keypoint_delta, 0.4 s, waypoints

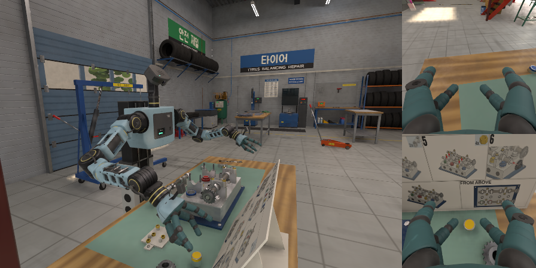R -19 371 510, 73 60 -33, -42 1 -91, 112, tips 19 -66 131, 19 66 131, -19 29 131, -19 -28 131. L 344 318 1273, 73 47 -49, -56 0 -83, 112, tips 19 66 131, 19 -66 131, -19 -28 131, -19 29 131. Base. Camera 463, 0 17 99, 100 1 0

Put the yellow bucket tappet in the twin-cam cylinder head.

R506526497496503496500501504m500500500r500500500 L500500500i500500500m500499500r500500500 B500500500
